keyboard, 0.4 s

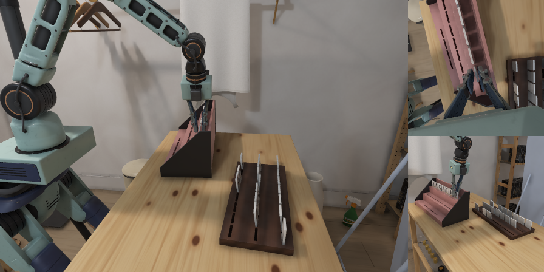R -23 318 857, 2 97 25, 100 0 -7, 15. Base. Camera 482, -1 38 92, 100 3 0

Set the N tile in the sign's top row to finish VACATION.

> r12
